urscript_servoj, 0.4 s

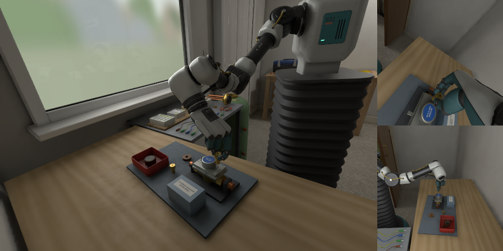R joints 39 32 70 61 -95 -62, 538 -388 133, -1 0 -100, 53 85 0, 8, tips 15 34 124, 24 55 125, 7 59 125, -10 43 55, -22 42 51. Torso joints 395. Base. Camera 962 -325 412, -87 -30 -40, -29 95 -8
servoj([0.6743, 0.5634, 1.2169, 1.0657, -1.6552, -1.0770])
rq_move(233)
set_thumb([0.015, 0.034, 0.124])
set_index([0.024, 0.055, 0.125])
set_middle([0.007, 0.059, 0.125])
set_ring([-0.010, 0.043, 0.055])
set_little([-0.022, 0.042, 0.051])
set_torso([0.395])
set_base([0.000, 0.000, 0.0000])

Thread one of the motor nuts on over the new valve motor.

servoj([0.6689, 0.5630, 1.2165, 1.0621, -1.6456, -1.0830])
rq_move(255)
set_thumb([0.017, 0.053, 0.116])
set_index([0.022, 0.047, 0.122])
set_middle([0.006, 0.047, 0.119])
